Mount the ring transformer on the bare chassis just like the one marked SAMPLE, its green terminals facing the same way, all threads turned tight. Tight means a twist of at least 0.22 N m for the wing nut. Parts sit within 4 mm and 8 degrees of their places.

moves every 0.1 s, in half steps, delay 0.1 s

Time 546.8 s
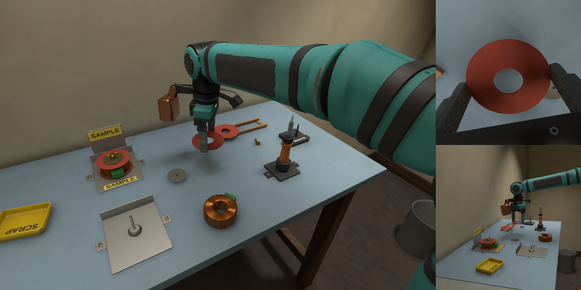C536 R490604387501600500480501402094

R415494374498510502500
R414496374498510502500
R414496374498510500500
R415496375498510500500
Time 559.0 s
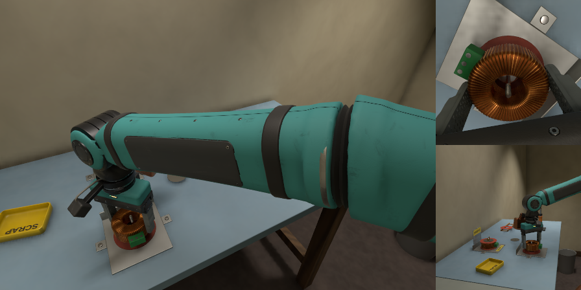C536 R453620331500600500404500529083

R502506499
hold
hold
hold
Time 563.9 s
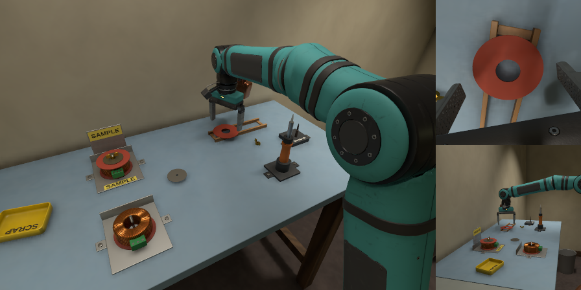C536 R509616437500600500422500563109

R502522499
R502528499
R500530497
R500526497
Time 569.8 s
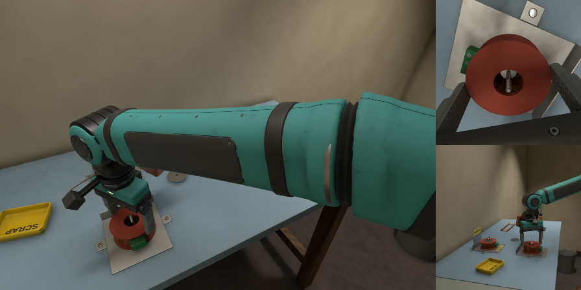C536 R453617331500600500411500545105

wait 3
R502484499
R503470501
R506450512500498500500
R513438529500496500473
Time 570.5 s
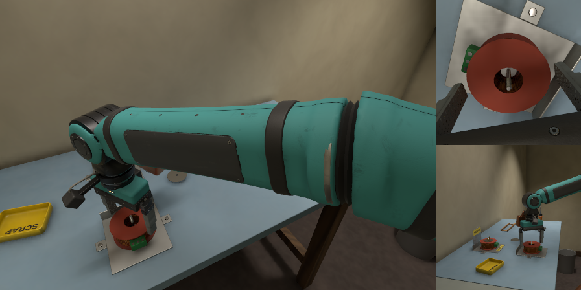C536 R453615331500600500411500545105

R525440559500492500500
R534452586500488500500
R542470604500486500500
R545484613500486500500
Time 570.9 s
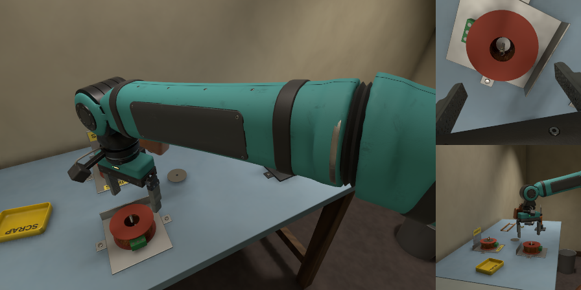C536 R457605342500600499409500541105

R546496615502486499500
R547504615503486501500
R545516611503486501500
R542528606502486499500
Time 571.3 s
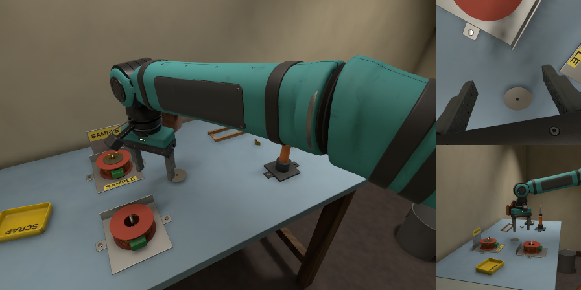C536 R463604360500600499406500534078

R535542585502488499500
R526550563
R516544533502496499500
R508534514
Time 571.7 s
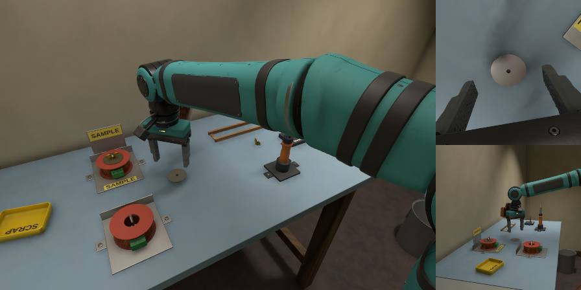C536 R470612377500600500404500526078

hold
hold
hold
R502498499
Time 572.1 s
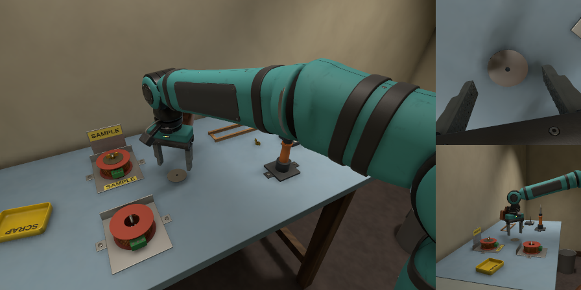C536 R471615378500600500403500526078

hold
R502500499
R502506499
R504514499
R504526501
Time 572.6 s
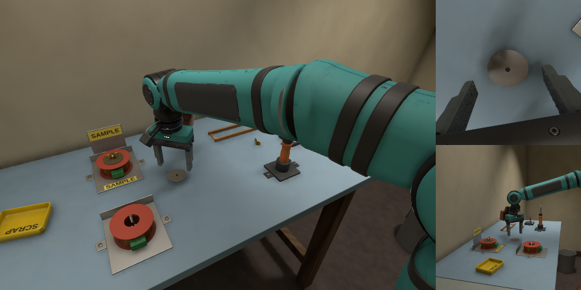C536 R471616378500600500403500526078

R504534501
R504538501
R504536499
R502526499
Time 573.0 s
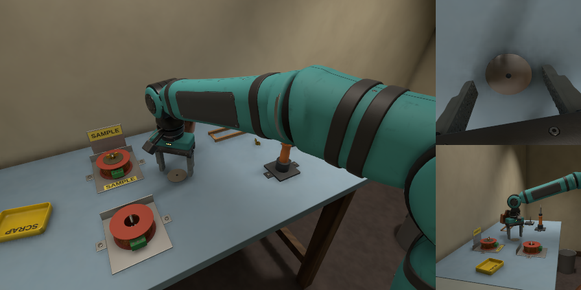C536 R471623379500600500403500526078

R502516499
R502508499
hold
hold
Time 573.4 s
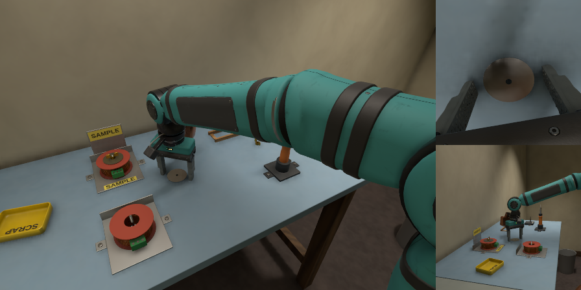C536 R471626379500600500403500526078

R499496498500500500474
hold
hold
R502498499
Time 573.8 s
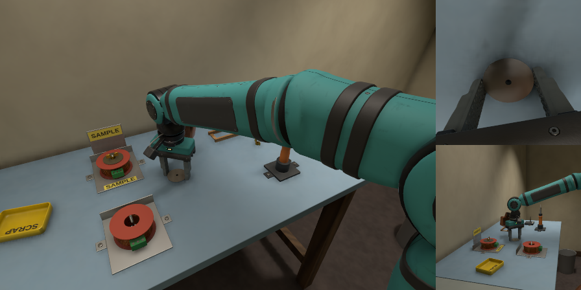C536 R471626379500600500403500526057

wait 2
R502486499
R501470498
R500440492
R495416483500498500500
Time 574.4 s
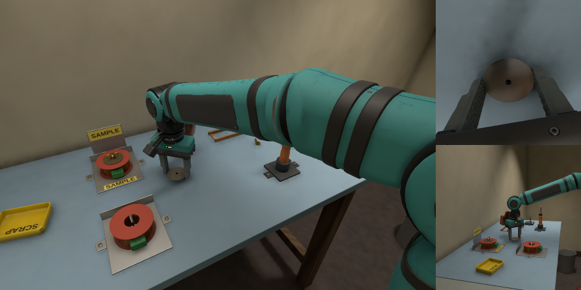C536 R471622379500600500403500526057

R487406460500494500500
R476414434500492500500
R467436409500488500500
R460456392498486500500
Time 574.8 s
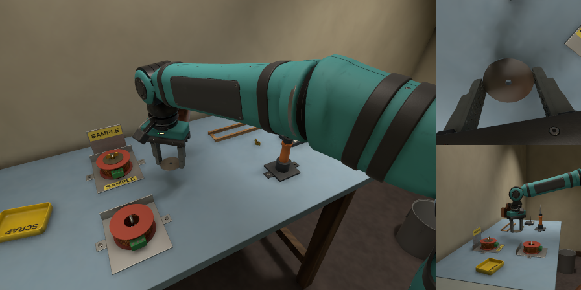C536 R468608371500600500403500523057

R458476384498486500500
R456488382498486502500
R457498382498486502500
R458502385498486502500
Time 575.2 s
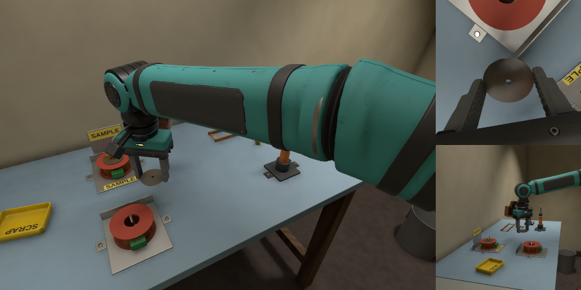C536 R460604351500600500401500514057

R464508398498486500500
R470510415500488500500
R479514442
R488514465
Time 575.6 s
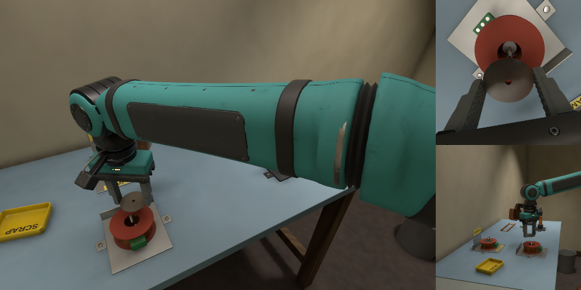C536 R454606333500600501400500506057

R495510484
hold
hold
hold
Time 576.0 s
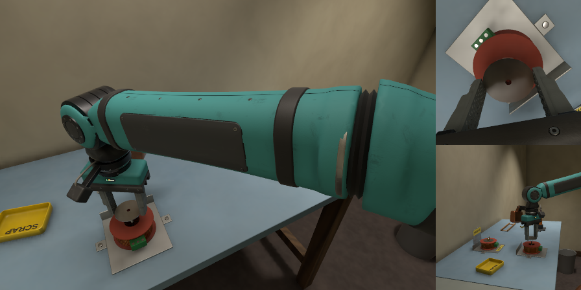C536 R453608331500600500400500506057

R504502498500498500500
R504510498
R504520498
R502526500
R502526500
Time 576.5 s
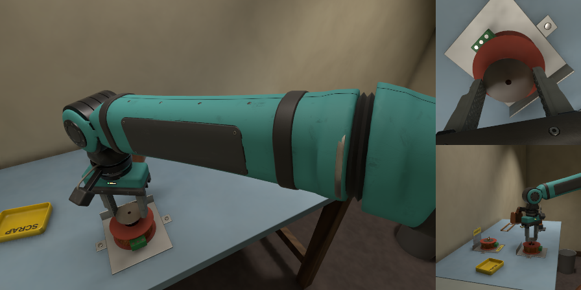C536 R453611331500600500400500505057

R502524500
R502518500
R502512498500500500511
hold
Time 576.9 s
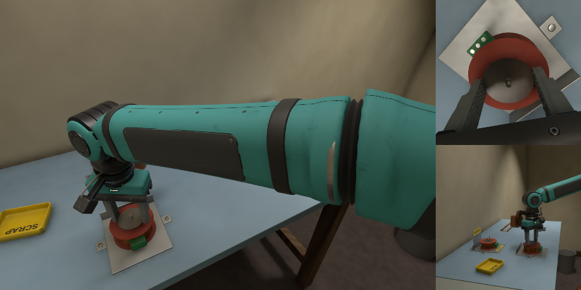C536 R453615331500600500400500505057

hold
R502498500
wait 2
R504480500
R508464504
R525448523
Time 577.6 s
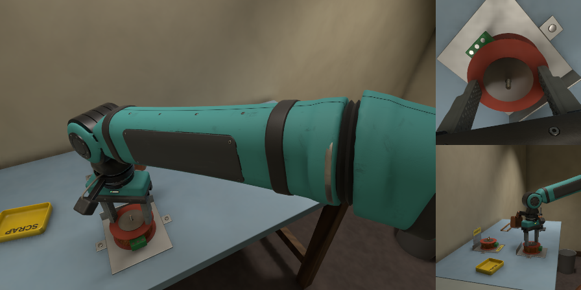C536 R453614331500600500400500505068

R546444546500498500474
R572452575500496502500
R590466594500494500500
R602482606500494500500
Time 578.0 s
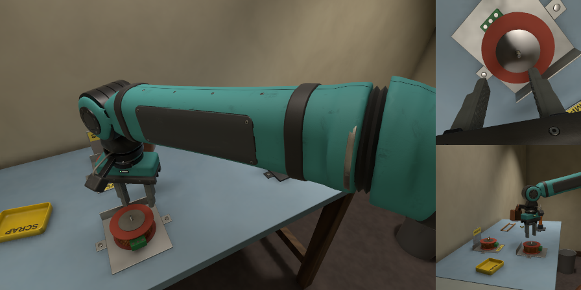C536 R461605340500600500400500503042

R605492611500494500500
R606496610500494500500
R607498611502494498500
R608498612502494498500
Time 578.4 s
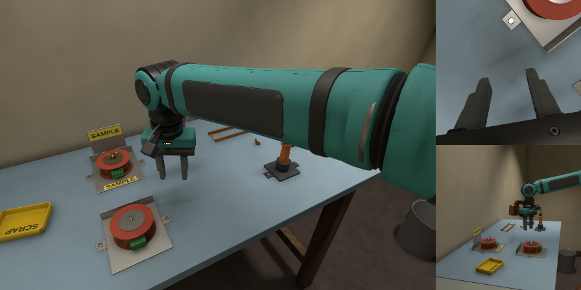C536 R479604359499600499400499500042

R607500613502494498500
R606500612502494500500
R607500611502494498500
R608498612502494498500
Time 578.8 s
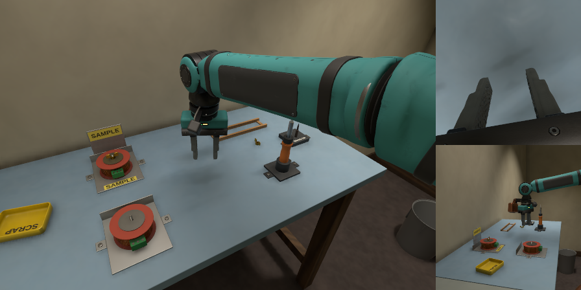C536 R495604377499600499400499497042

R607498611500494498500
R606500612500494498500
R606502611502494498500
R605510611502494498500
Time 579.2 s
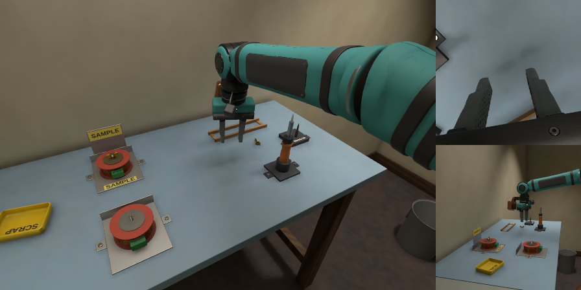C536 R514604396499600499400499493042

R602520606502494500500
R586538592500494500500
R568550571
R542550543
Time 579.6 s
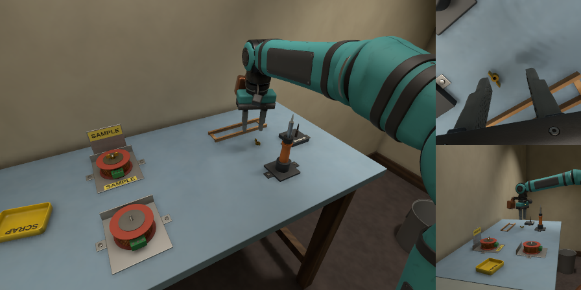C536 R531607415499600499401499490042

R522540521
R506524505
R500510500
hold
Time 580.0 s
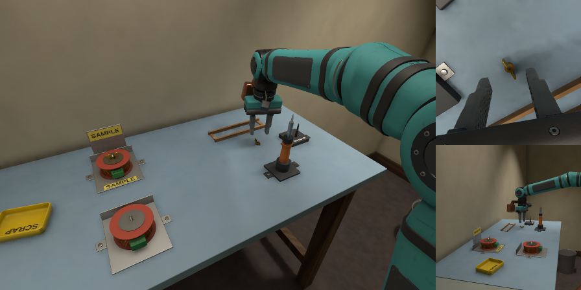C536 R537615421499600499401499489042

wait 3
R498498496
R496498496
hold
hold
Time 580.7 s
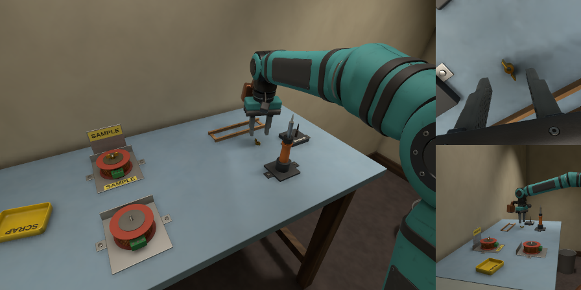C536 R537616421500600500401500489042

hold
R500506500
R500514500
R500528500
R500534500
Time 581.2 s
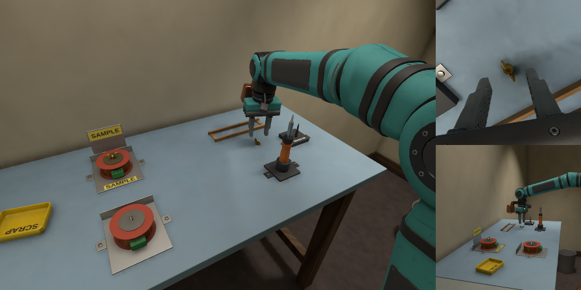C536 R536618421500600499401500489042

R500538500
R500536498
R500526496
R500516498
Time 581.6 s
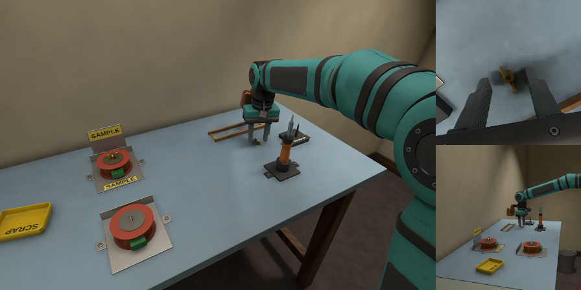C536 R536624421500600499401500489042

hold
hold
hold
R498498498500500500465
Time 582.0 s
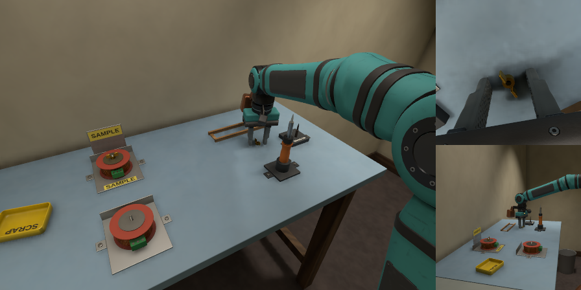C536 R536626421500600500401500489042

hold
hold
hold
hold
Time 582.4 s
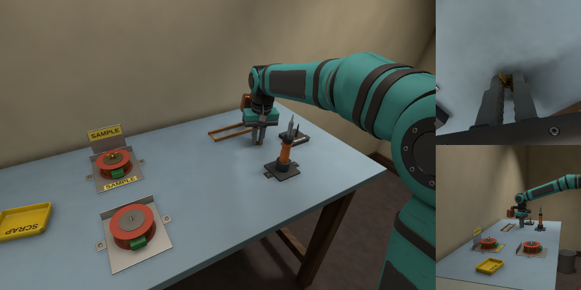C536 R536626421500600499401500489012

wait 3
R500480498
R498458496502498500500
R491424487502494500500
R479404473502486498500
R452402448500472498500
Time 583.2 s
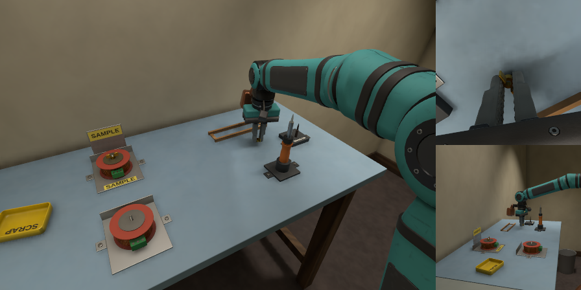C536 R536620421499600500401499487012

R427418422500458500500
R407444400498446500500
R398466388499440502500
R394482383499436502500
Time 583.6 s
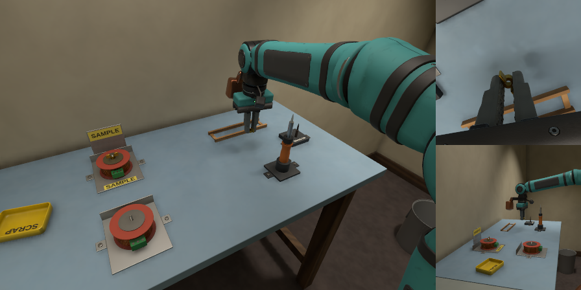C536 R523605407501600500408501462012

R392490382499434502500
R393494382497434501500
R393496383497436500500
R393496383499436501500
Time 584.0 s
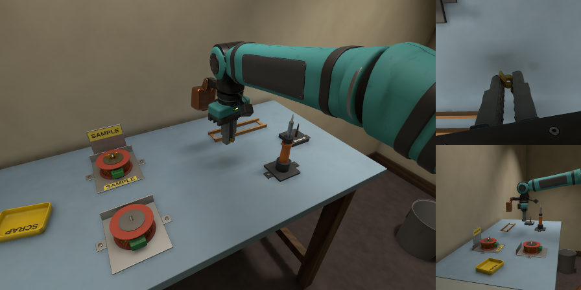C536 R504603387501600500430501429012

R392494382499436501500
R392496383498434501500
R391496383498436501500
R393496384499436503500
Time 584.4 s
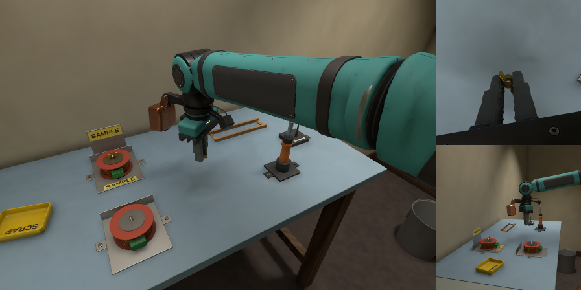C536 R488603369501600500458501409012

R393496383499436503500
R393498384499434502500
R395504386498436500500
R404512396498442502500
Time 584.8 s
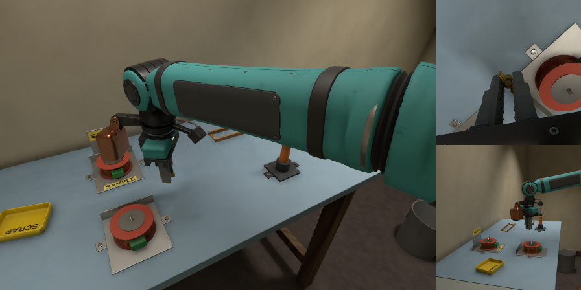C536 R467602346501600501501501400012

R419520411498452502500
R444526439498466502500
R469528464498480502500
R487520486
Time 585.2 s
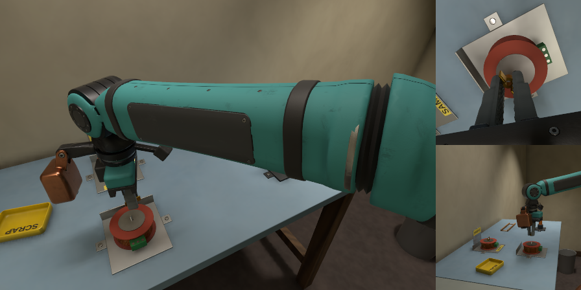C536 R454606332501600500528500404012

hold
hold
R503498499
hold
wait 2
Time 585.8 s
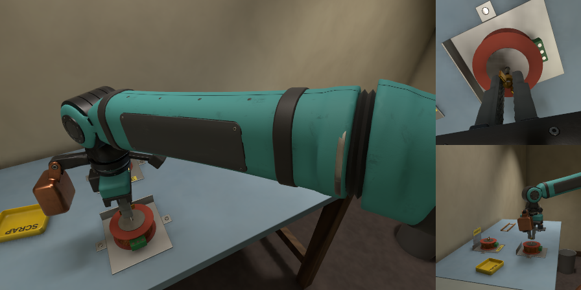C536 R452608331500600500530500405012

R504498501
hold
hold
R504496499
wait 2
R503502499
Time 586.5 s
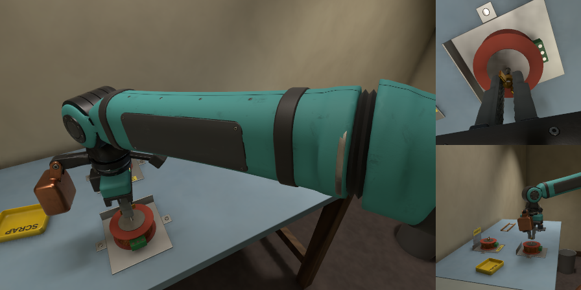C536 R453608331500600500530500405012

R503508499
R503516499
R504520499
R504520499
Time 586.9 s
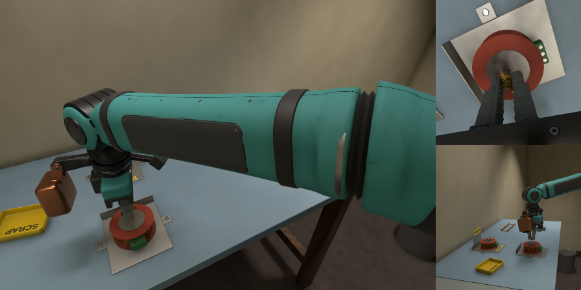C536 R453610331500600499530500405012

R503518499
R503514499
R503516499501508498500
R503506499501546498500
